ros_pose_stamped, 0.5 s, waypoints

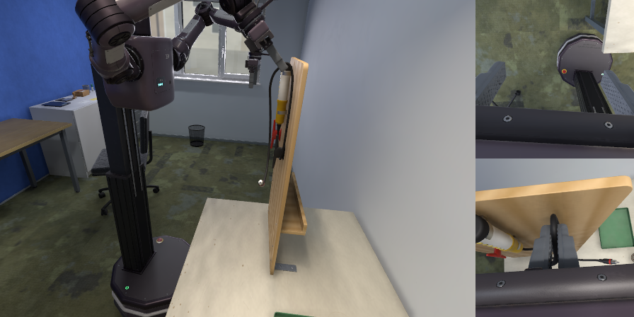R 625 -254 704, 66 7 -74, 11 -99 0, 6. L 464 326 562, 0 0 -100, 0 -100 0, 110. Base. Camera 652 -982 760, -16 89 -43, 98 21 6
right_pose: {position: {x: 0.6247, y: -0.2538, z: 0.7038}, orientation: {x: -0.933, y: -0.050, z: -0.357, w: 0.020}}
right_gripper: {position: 0.0064}
left_pose: {position: {x: 0.4645, y: 0.3257, z: 0.5619}, orientation: {x: 1.000, y: 0.000, z: -0.001, w: 0.000}}
left_gripper: {position: 0.1100}
base: {forward: 0.0000, left: 0.0000, turn_left: 0.000}

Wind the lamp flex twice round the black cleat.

right_pose: {position: {x: 0.5841, y: -0.1360, z: 0.6782}, orientation: {x: -0.929, y: -0.085, z: -0.361, w: 0.016}}
right_gripper: {position: 0.0052}
left_pose: {position: {x: 0.4635, y: 0.3260, z: 0.5619}, orientation: {x: 1.000, y: 0.000, z: 0.000, w: 0.001}}
